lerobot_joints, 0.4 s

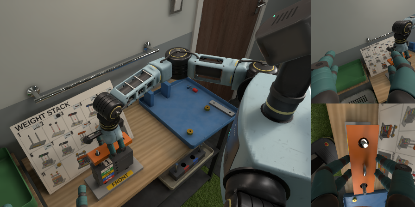R joints 86 11 -93 80 -100 87 -81, 506 1 188, 11 -6 -99, 87 -48 13, 46, tips 18 -31 130, 19 31 131, -19 31 131, -19 -31 131. L joints 4 20 45 129 -89 83 -142, 444 323 416, 77 -63 -7, -62 -72 -32, 112, tips 19 66 131, 19 -66 131, -19 -66 131, -19 66 131. Torso joints 681. Base. Camera 190 451 871, 24 -71 -66, -94 -34 3
{"right_j1.pos": 86.5, "right_j2.pos": 10.9, "right_j3.pos": -92.7, "right_j4.pos": 80.0, "right_j5.pos": -100.3, "right_j6.pos": 87.0, "right_j7.pos": -81.4, "right_grip.pos": 41, "right_thumb_x.pos": 18.0, "right_thumb_y.pos": -30.7, "right_thumb_z.pos": 130.5, "right_index_x.pos": 18.6, "right_index_y.pos": 31.2, "right_index_z.pos": 130.7, "right_middle_x.pos": -18.6, "right_middle_y.pos": 31.3, "right_middle_z.pos": 130.8, "right_ring_x.pos": -18.6, "right_ring_y.pos": -30.6, "right_ring_z.pos": 130.8, "left_j1.pos": 4.0, "left_j2.pos": 19.7, "left_j3.pos": 45.4, "left_j4.pos": 129.2, "left_j5.pos": -88.8, "left_j6.pos": 82.7, "left_j7.pos": -142.0, "left_grip.pos": 100, "left_thumb_x.pos": 18.5, "left_thumb_y.pos": 66.1, "left_thumb_z.pos": 131.0, "left_index_x.pos": 18.6, "left_index_y.pos": -66.1, "left_index_z.pos": 131.0, "left_middle_x.pos": -18.6, "left_middle_y.pos": -66.1, "left_middle_z.pos": 131.0, "left_ring_x.pos": -18.6, "left_ring_y.pos": 66.2, "left_ring_z.pos": 131.0, "t1.pos": 681.2, "forward.pos": 0.0, "left.pos": 0.0, "turn_left.pos": 0.0}

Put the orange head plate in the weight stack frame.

{"right_j1.pos": 84.1, "right_j2.pos": 10.5, "right_j3.pos": -94.5, "right_j4.pos": 79.1, "right_j5.pos": -102.2, "right_j6.pos": 84.5, "right_j7.pos": -81.2, "right_grip.pos": 28, "right_thumb_x.pos": 17.8, "right_thumb_y.pos": -5.3, "right_thumb_z.pos": 123.2, "right_index_x.pos": 19.6, "right_index_y.pos": -8.4, "right_index_z.pos": 112.9, "right_middle_x.pos": -17.6, "right_middle_y.pos": -8.6, "right_middle_z.pos": 113.8, "right_ring_x.pos": -17.6, "right_ring_y.pos": 8.5, "right_ring_z.pos": 113.8, "left_j1.pos": 4.0, "left_j2.pos": 19.7, "left_j3.pos": 45.5, "left_j4.pos": 129.3, "left_j5.pos": -88.8, "left_j6.pos": 82.8, "left_j7.pos": -142.0, "left_grip.pos": 100, "left_thumb_x.pos": 18.5, "left_thumb_y.pos": 66.1, "left_thumb_z.pos": 131.0, "left_index_x.pos": 18.6, "left_index_y.pos": -66.2, "left_index_z.pos": 131.0, "left_middle_x.pos": -18.6, "left_middle_y.pos": -66.2, "left_middle_z.pos": 131.0, "left_ring_x.pos": -18.6, "left_ring_y.pos": 66.2, "left_ring_z.pos": 131.0, "t1.pos": 681.5, "forward.pos": 0.0, "left.pos": 0.2, "turn_left.pos": 0.0}
